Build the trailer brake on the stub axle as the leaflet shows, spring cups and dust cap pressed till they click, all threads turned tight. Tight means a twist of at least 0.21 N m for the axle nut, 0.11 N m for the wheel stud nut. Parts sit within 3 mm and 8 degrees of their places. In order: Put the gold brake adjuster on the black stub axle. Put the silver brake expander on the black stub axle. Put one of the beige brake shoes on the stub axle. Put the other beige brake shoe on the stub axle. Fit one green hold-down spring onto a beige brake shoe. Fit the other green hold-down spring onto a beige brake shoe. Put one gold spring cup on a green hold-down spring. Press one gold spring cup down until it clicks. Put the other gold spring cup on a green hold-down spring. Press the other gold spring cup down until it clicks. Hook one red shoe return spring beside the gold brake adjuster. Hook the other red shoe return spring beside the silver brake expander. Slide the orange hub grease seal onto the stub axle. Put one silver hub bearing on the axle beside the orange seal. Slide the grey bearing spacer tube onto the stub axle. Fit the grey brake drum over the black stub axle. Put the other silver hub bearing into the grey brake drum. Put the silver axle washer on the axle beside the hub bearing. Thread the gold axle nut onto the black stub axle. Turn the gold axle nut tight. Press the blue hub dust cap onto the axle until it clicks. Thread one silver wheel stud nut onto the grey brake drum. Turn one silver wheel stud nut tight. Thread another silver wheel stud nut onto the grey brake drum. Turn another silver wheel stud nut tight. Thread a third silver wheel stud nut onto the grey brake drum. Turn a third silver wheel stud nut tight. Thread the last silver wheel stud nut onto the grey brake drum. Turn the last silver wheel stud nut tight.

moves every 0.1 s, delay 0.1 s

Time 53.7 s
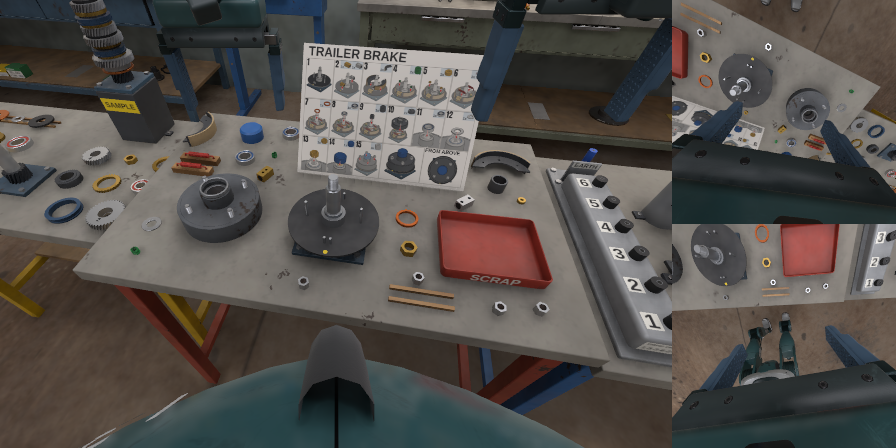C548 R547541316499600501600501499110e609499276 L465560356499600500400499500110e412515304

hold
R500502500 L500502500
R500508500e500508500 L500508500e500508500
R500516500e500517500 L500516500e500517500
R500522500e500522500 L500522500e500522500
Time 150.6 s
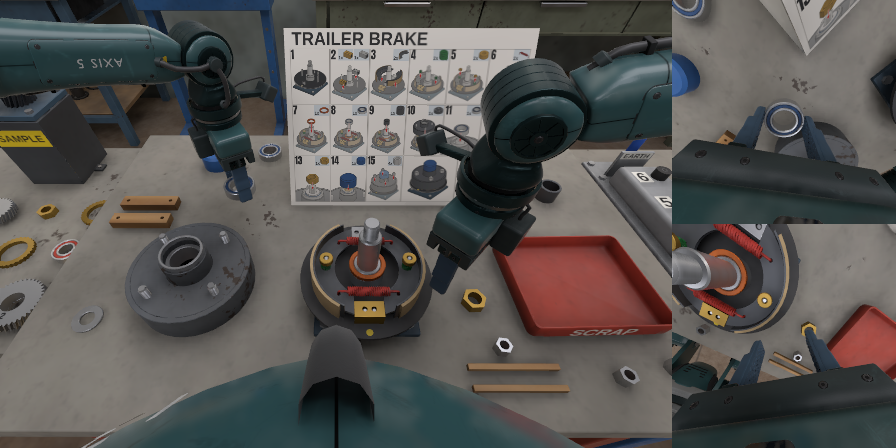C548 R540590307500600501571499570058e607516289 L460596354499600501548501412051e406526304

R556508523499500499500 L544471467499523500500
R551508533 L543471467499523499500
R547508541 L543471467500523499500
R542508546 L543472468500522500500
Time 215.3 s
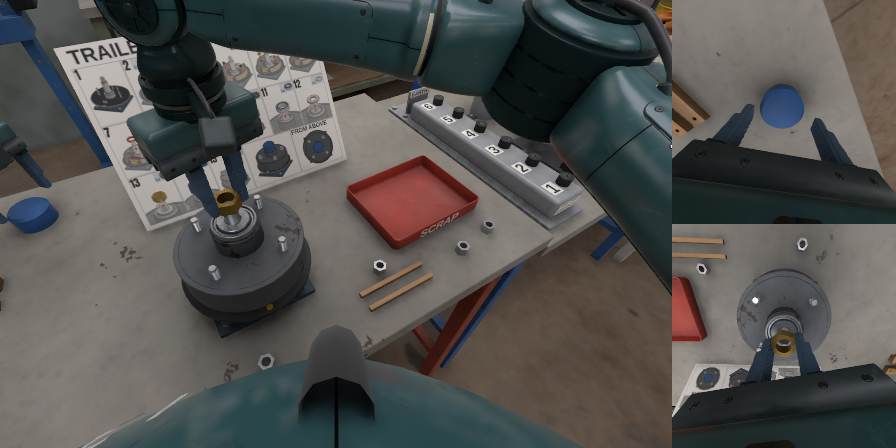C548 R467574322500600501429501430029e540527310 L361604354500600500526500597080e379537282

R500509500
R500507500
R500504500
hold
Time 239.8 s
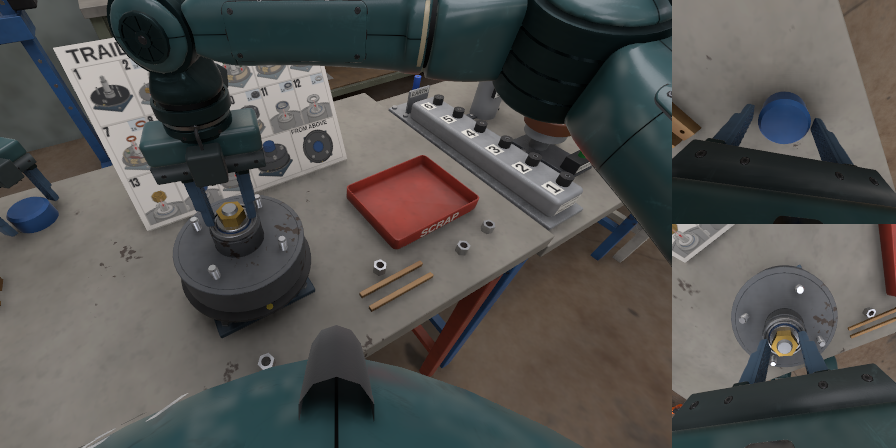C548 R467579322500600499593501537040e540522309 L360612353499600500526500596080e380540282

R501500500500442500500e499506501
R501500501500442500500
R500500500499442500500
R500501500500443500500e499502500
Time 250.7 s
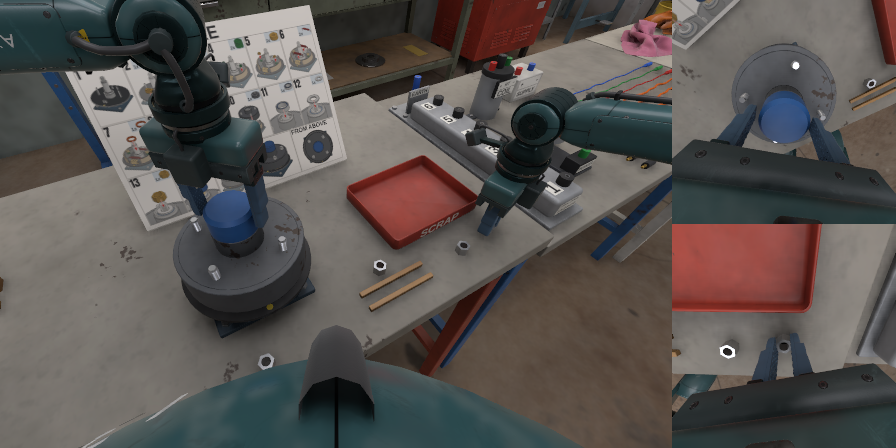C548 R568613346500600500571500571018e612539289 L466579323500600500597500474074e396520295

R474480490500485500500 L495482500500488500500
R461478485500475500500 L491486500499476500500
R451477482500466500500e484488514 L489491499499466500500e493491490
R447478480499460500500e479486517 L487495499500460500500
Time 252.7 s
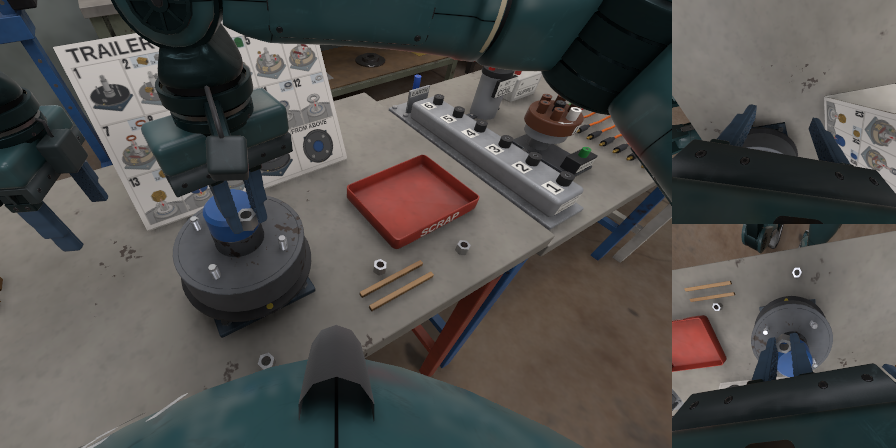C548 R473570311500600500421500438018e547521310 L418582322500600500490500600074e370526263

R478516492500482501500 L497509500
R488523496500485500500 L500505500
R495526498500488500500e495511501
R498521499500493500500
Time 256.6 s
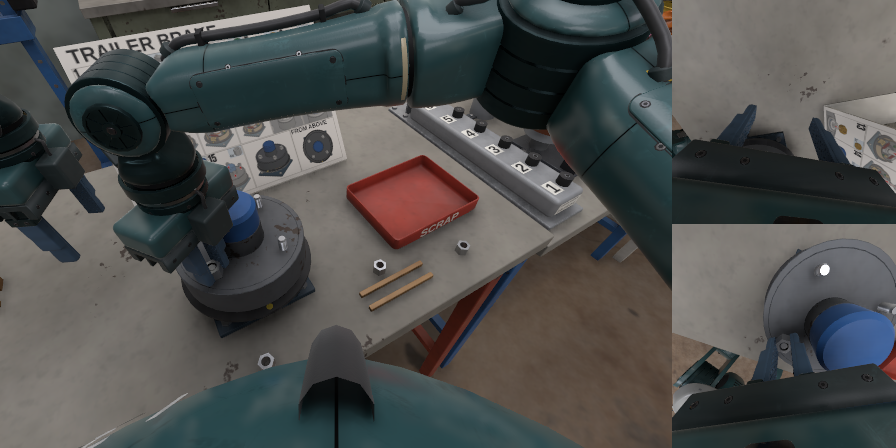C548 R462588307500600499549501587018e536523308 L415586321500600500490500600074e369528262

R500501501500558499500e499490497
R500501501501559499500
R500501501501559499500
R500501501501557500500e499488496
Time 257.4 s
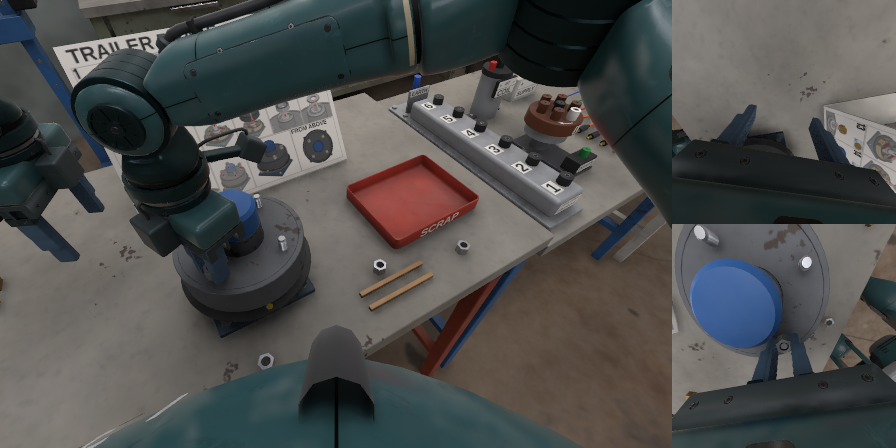C548 R462588307499600499575500434018e535514305 L415586321500600500490500600074e369528262

R500501500501553499500e495486493
R500501500500533500500
R500501500500511500500
hold
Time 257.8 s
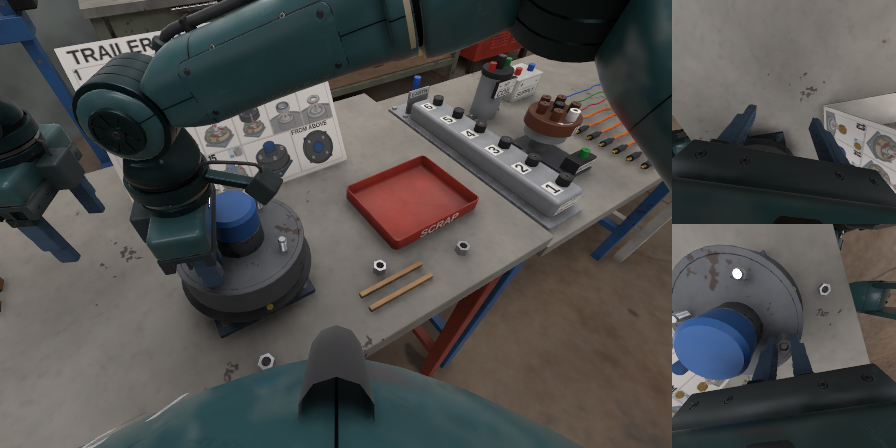C548 R463588307498600500522500402018e534509303 L415586321500600500490500600074e370528262

hold
R499501500500487500510
R499501500500472500507
R500500501500459500500e502509504
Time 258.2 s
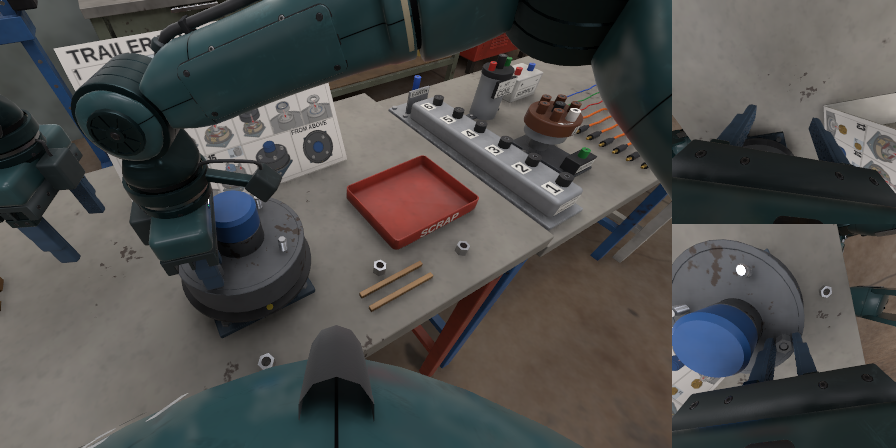C548 R462588307499600500534500406028e534510303 L415586321500600500490500600074e370528262

R500499501500450500500
R500500500500446500500
R500500500500445500500e502512505
R500500500500446500500
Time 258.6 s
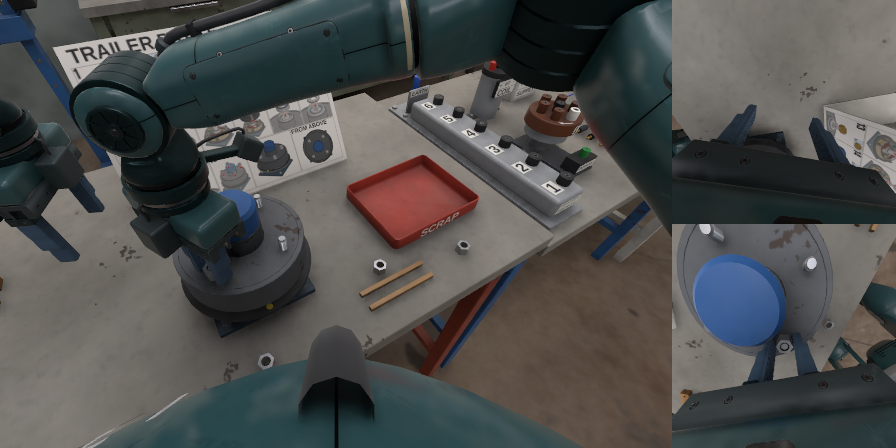C548 R462588307499600499590500456025e535515306 L415586321500600500490500600074e370528262

R500500499499446500500
R500500500499446500500e501509503
R500500500500446500500
R500500499500446500500
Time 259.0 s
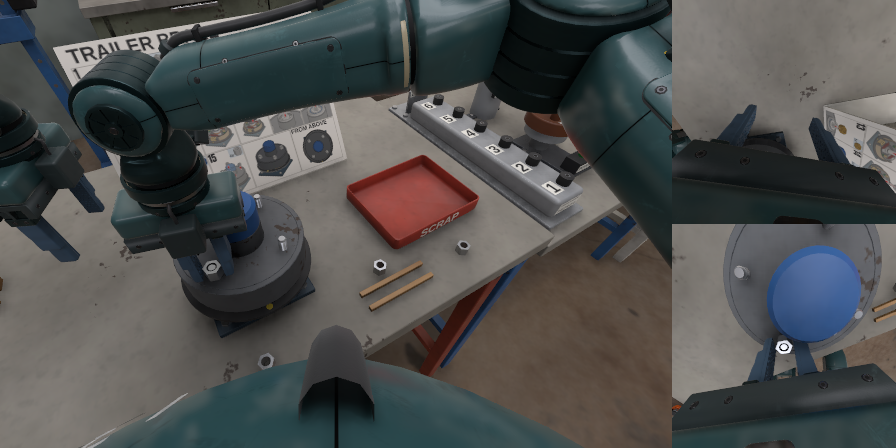C548 R462588307500600499593500536025e536519307 L415586321500600500490500600074e370528262

R500500500500446500500e501508502
R500500500499446500500
R501500500499445500500e502507502
R500500500500446501500
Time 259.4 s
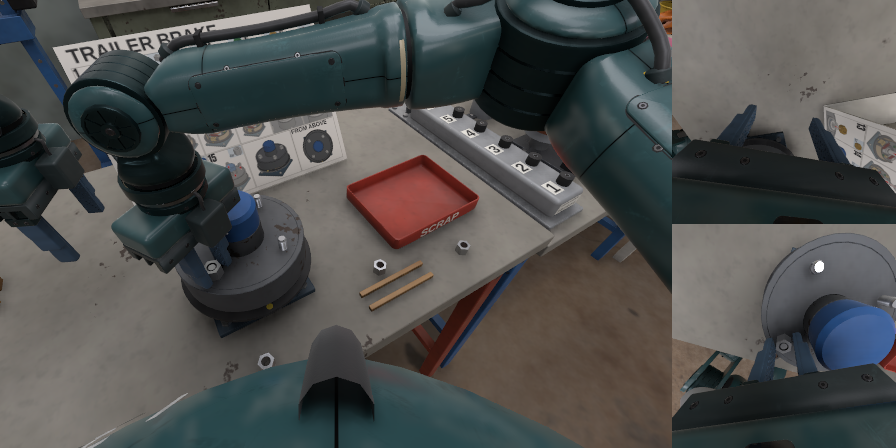C548 R462588307501600499536500593025e536523308 L415586321500600500490500600074e370528262

R500500500500445501500e500504501
R500501500500445500500
R500500500500445500500
R500500500500446500500e501505501
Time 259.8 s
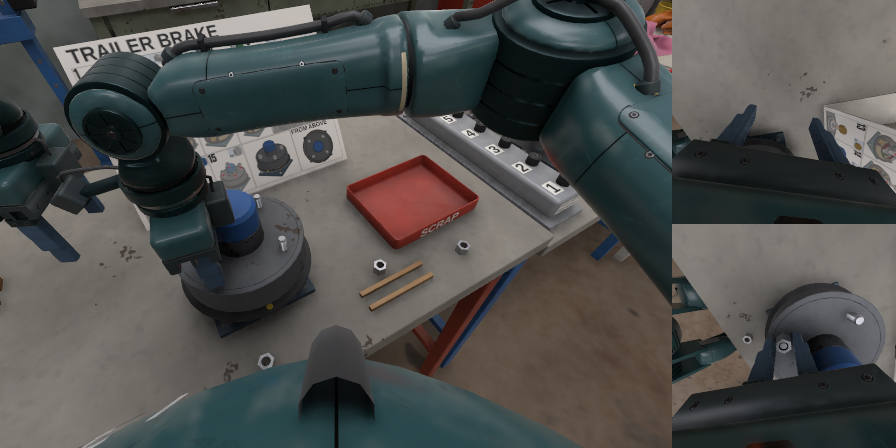C548 R462588307501600500455500589025e536526309 L415586321500600500490500600074e370528262

R500500501500445500500
R500500501500446500500
R500500500499445500500e502504501
R500500500499445500500
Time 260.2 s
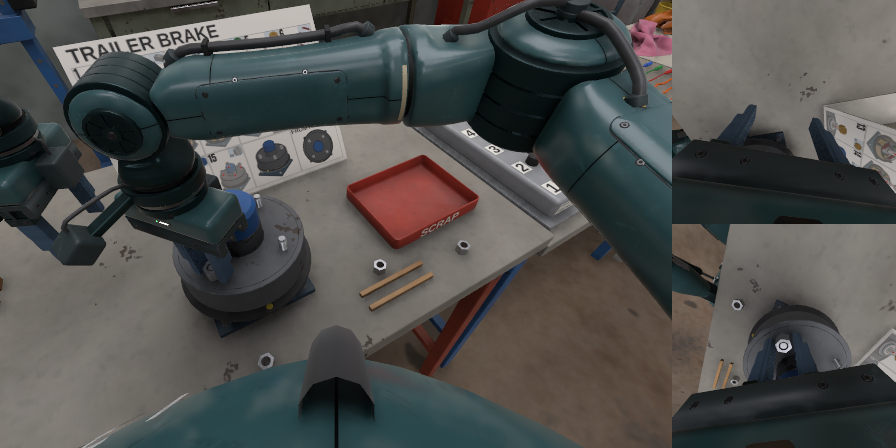C548 R462588307501600501404500526025e536529310 L415586321500600500490500600074e370528262

R500500500500446501500
R500501500500445501500e502503501
R500500500500449500500
R500500500500468500500
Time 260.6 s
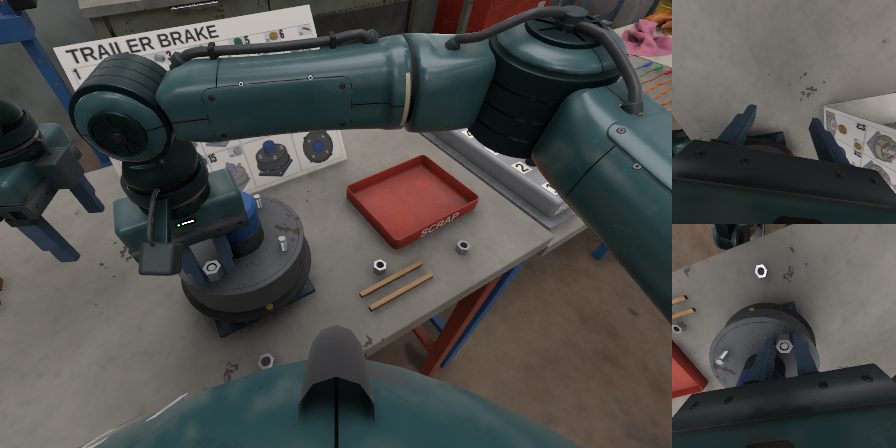C548 R462588307499600501415500447025e537531310 L415586321500600500490500600074e369528262

R500500500500489500500
hold
hold
R499500500500513500488
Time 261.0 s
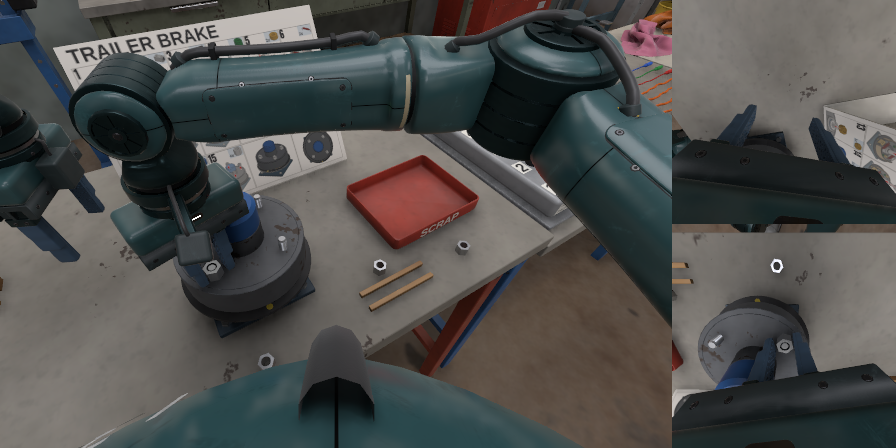C548 R463588307500600501427500432025e537531310 L415586321500600500490500600074e370528262

R500500500500527500500
R500500500500540500500e499494499
R501500500500549500500
R501500500500554500500
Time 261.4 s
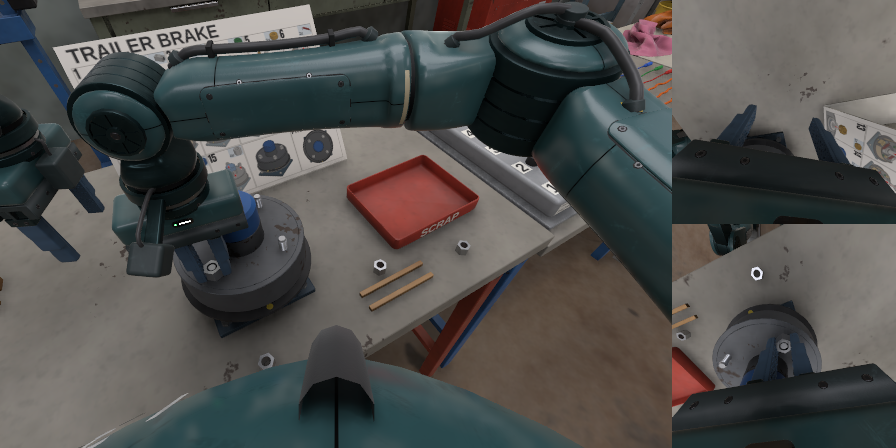C548 R462588307500600501404500473018e537530310 L415586321500600500490500600074e370528262

R500500500500554499500
R500500500501555499500e496493498
R500500500501555499500
R500500500500555499500
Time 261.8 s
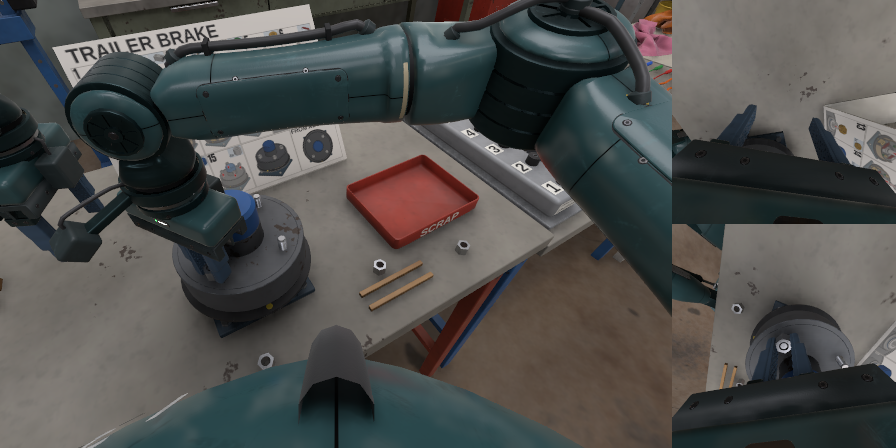C548 R462588307500600501415500553018e536528310 L415586321500600500490500600074e369528262

R500500500500554499500e500495499
R500500500500554499500
R500500500500554499500e499492498
R500500500500555499500
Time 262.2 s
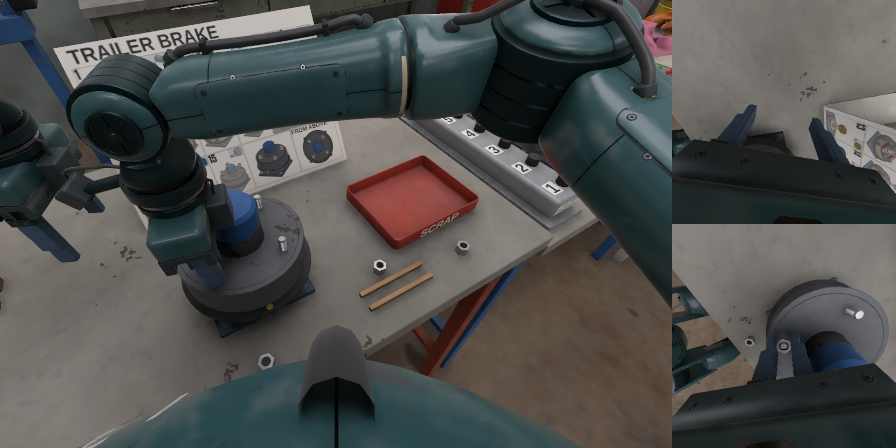C548 R463588307501600500482500598018e536526309 L415586321500600500490500600074e369528262

R500500500500555499500
R500500500500555500500e499491498
R499500500500554500500
R499500501500555499500
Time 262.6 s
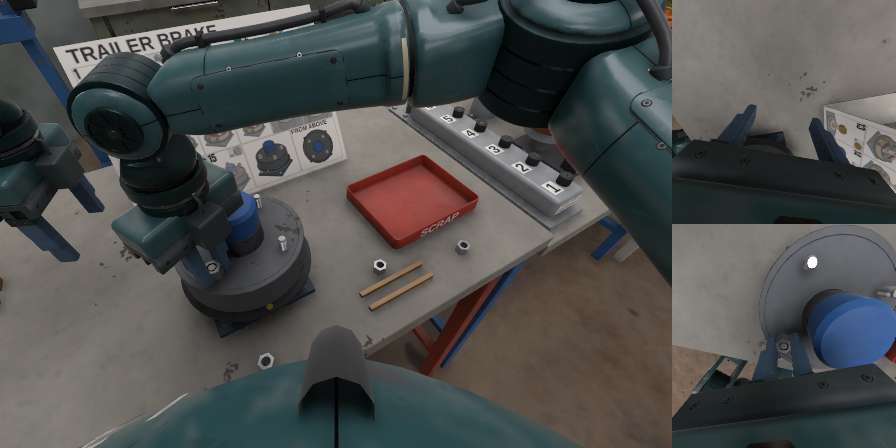C548 R463588307501600499561500579018e536523308 L415586321500600500490500600074e369528262

R499500501500554500500
R499500501501554500500e500489497
R500500501501555500500
R500500501501555500500
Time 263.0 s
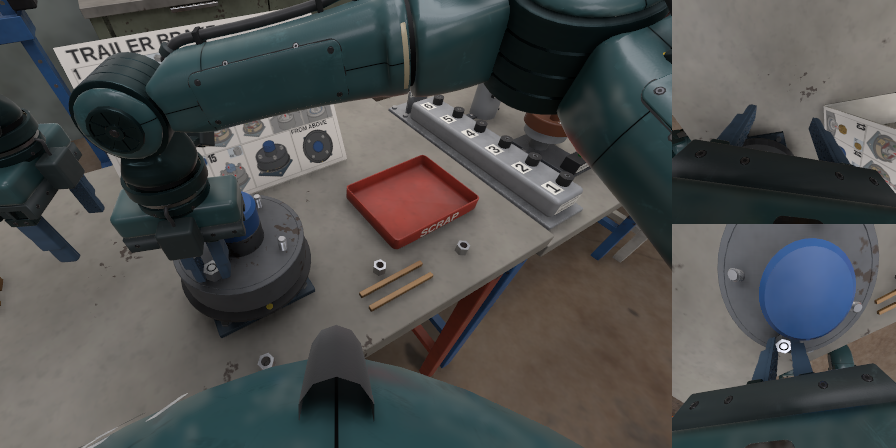C548 R462588307500600499600500508018e536520307 L415586321500600500490500600074e369528262

R500500501501554499500e497487495
R500500501501555499500
R500500501501554499500
R500500501500555500500e496486493
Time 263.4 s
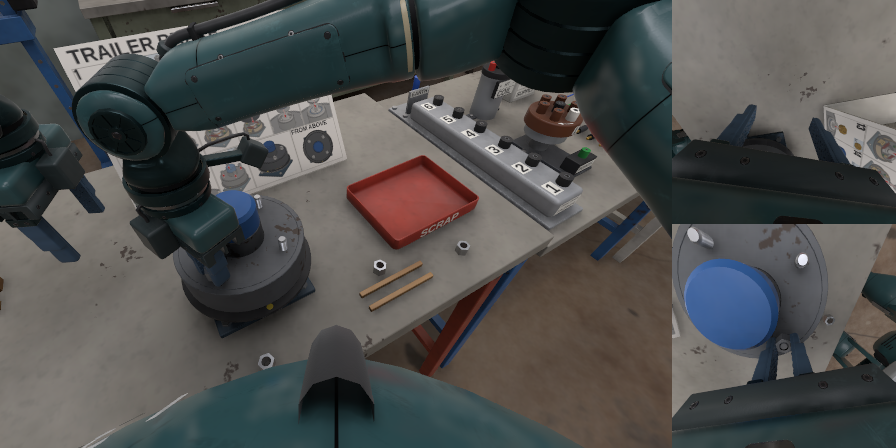C548 R462588307499600499573500432018e535515306 L415586321500600500490500600074e370528262

R500500501500552500500
R500500501501531499500
hold
hold
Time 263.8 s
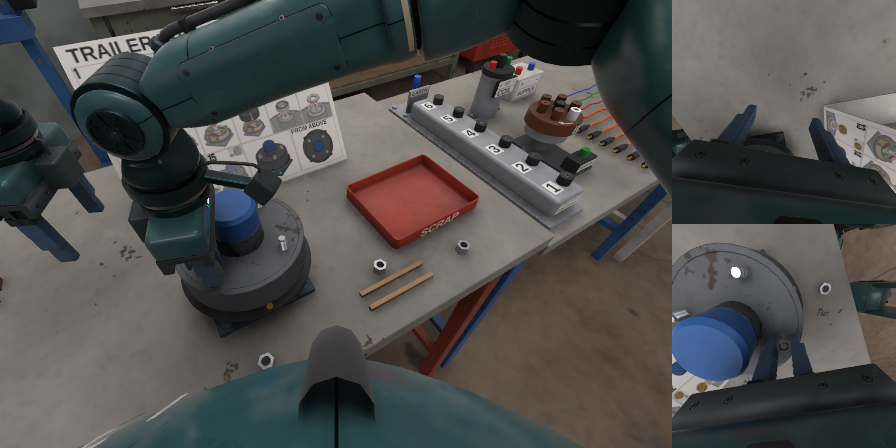C548 R462588307499600500522500402018e534510303 L415586321500600500490500600074e369528262

R500500501500500500500
R500500501500498500510
R500500500500487500507
R500500499500474500500
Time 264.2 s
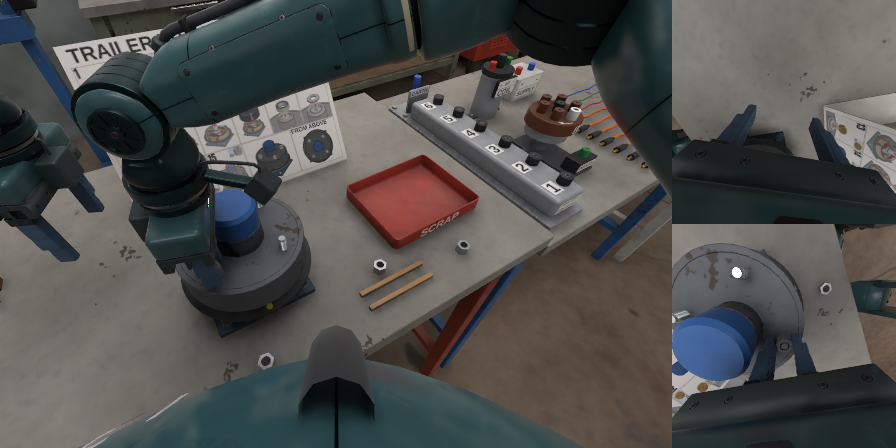C548 R462588307498600500526500403028e534510303 L415586321500600500490500600074e370528262

R500500500500461500500
R500500500500451500500e502510505
R500500500500447500500
R500500500500445500500
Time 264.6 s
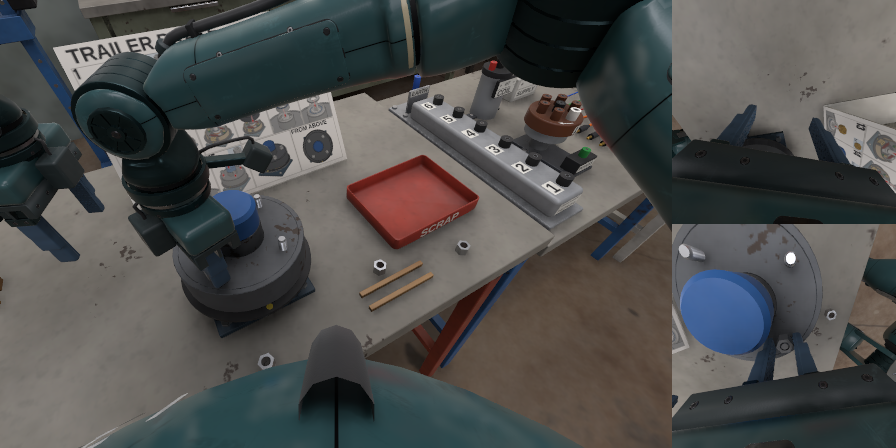C548 R462588307499600499578501438025e535514305 L415586321500600500490500600074e370529262

R500500500500445500500e501511504
R500500500500445500500
R501500499499446500500e500510503
R501501500499446500500
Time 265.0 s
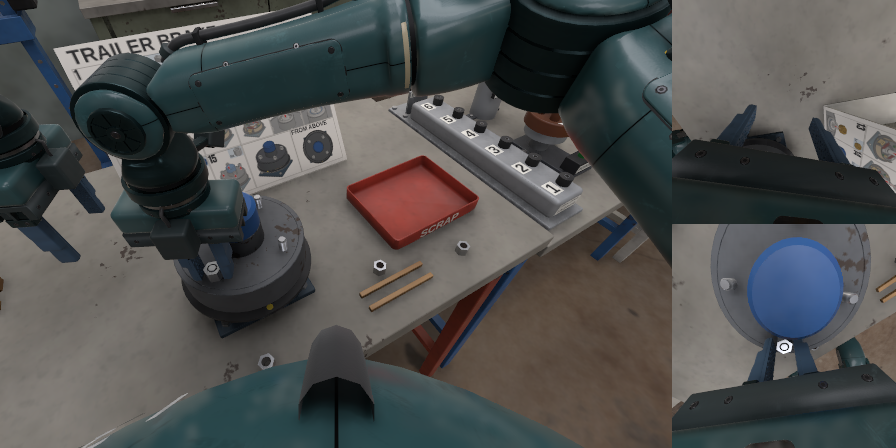C548 R462588307500600499599500516025e536519307 L415586321500600500490500600074e370528262

R500500500500446500500e501508502
R500500500500445500500
R500500500500445500500e500506501
R500500500500446500500
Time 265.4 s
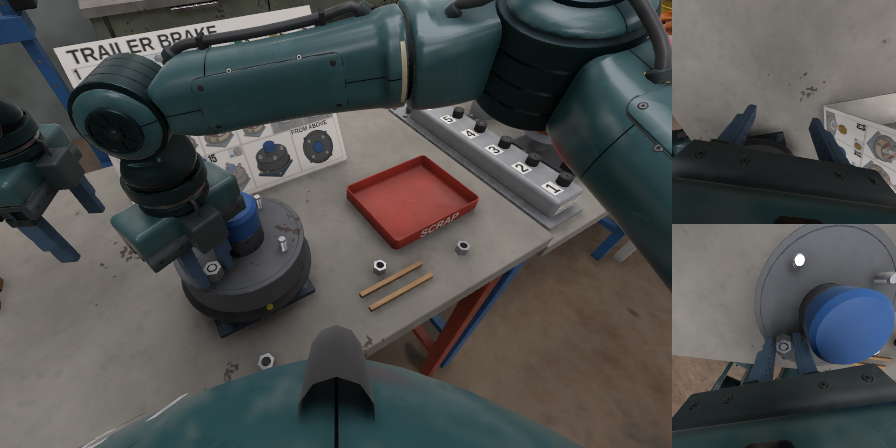C548 R463588307501600499554500584025e536523308 L415586321500600500490500600074e370528262

R500500500500445500500
R500500500500445500500e500505501
R500500500499446500500
R500500500499445500500e501504501
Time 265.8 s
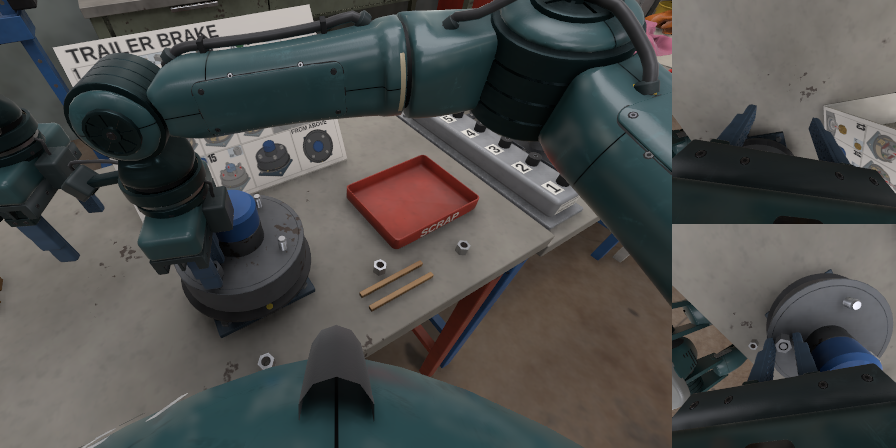C548 R463588307501600500475500597025e536526309 L415586321500600500490500600074e370528262

R500501500500445501500
R500500500500446501500
R500500500500445500500e502505501
R500500501500445500500
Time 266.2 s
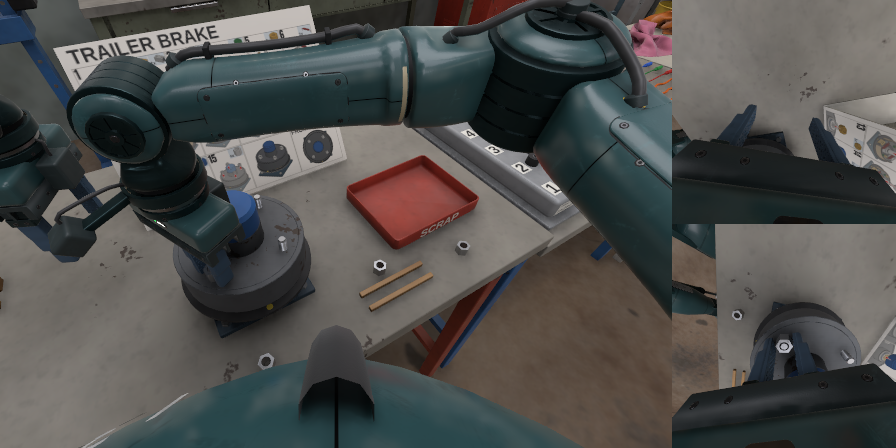C548 R462588307500600501411500546025e536529310 L415586321500600500490500600074e369528262

R500500501500445500500
R500500500499445500500e502504501
R500500500499445500500
R500500500500450501500
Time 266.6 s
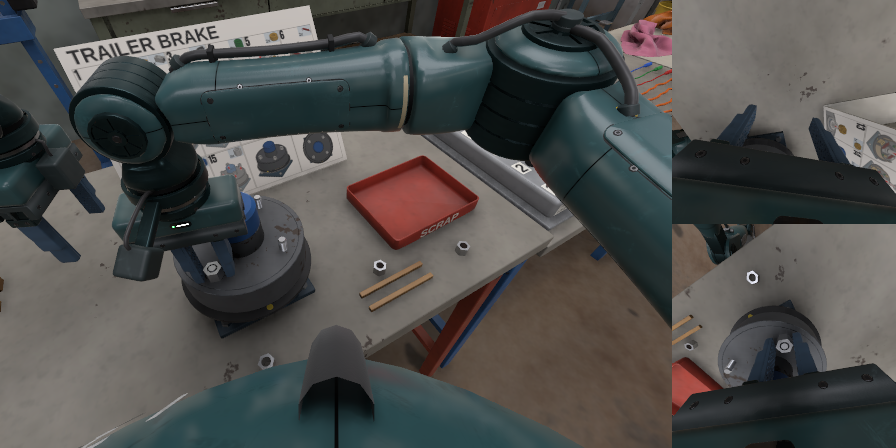C548 R462589307500600501407500464025e537531310 L415587321500600500490500600074e369529262

R500500500500469501500e500499500
R500500500500489500500
hold
hold
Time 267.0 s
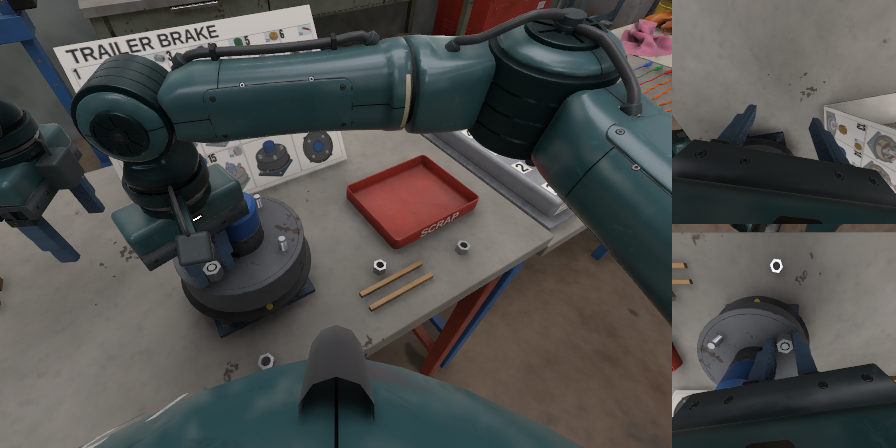C548 R462588307499600501427500432025e537531310 L415586321500600500490500600074e370528262

R500500500500513500488
R500500500500527500500
R500500500500540500500
R501500500501550499500
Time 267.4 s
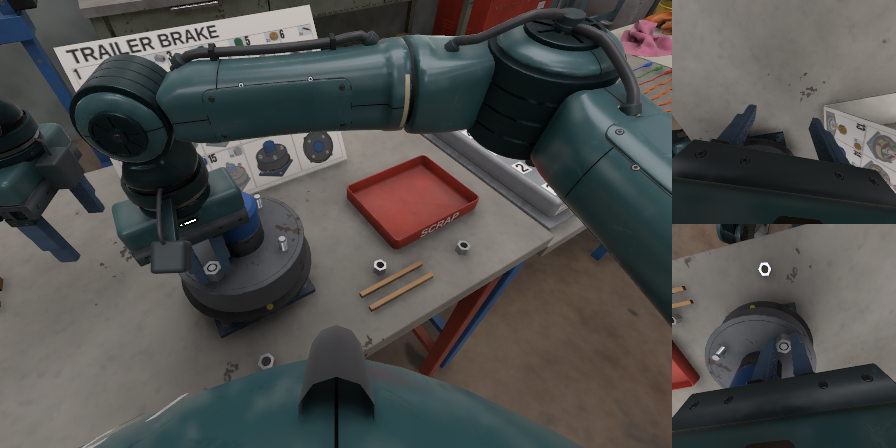C548 R462588307499600501411500455018e537531310 L415586321500600500490500600074e370528262

R501500500501554499500e499495499
R501500500500555499500
R500500500500555500500e499494499
R500500500500555499500
